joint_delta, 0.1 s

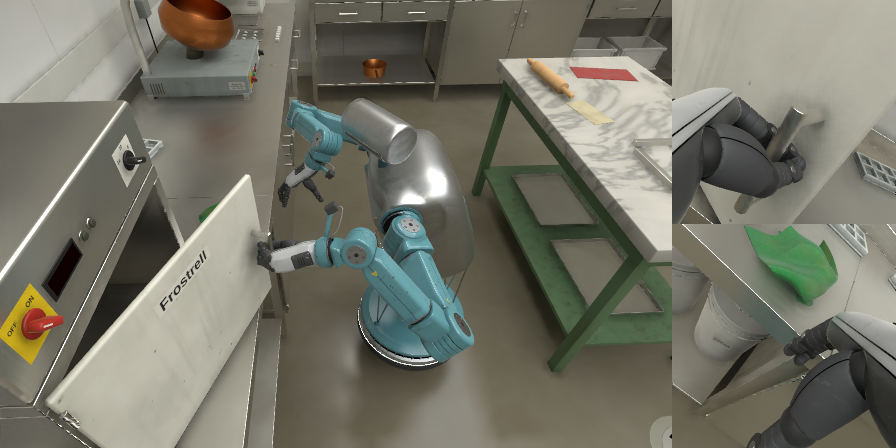R joints 130 7 -72 116 -95 110 -75, 440 23 923, -10 0 -99, 99 0 -10, 96, tips 15 -12 123, 21 106 124, 4 106 125. L joints 127 102 -57 126 92 -61 99, 505 381 1099, 63 -68 -37, -73 -68 0, 0, tips 16 -45 123, 22 -50 126, 6 -46 123. Torso joints 74. Camera 365 986 1749, -2 -72 -70, -100 4 -1

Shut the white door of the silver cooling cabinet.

L465367533497331389642500t504469482i496524487m499508496
